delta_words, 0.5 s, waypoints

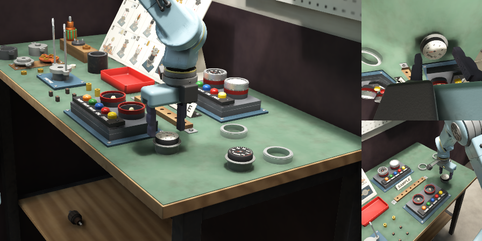R 8 445 1128, 0 100 0, -84 0 -54, 56. Camera 496, 1 36 93, 100 -3 0

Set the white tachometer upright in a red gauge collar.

R left 1 down 16 tipaway 0 close 15
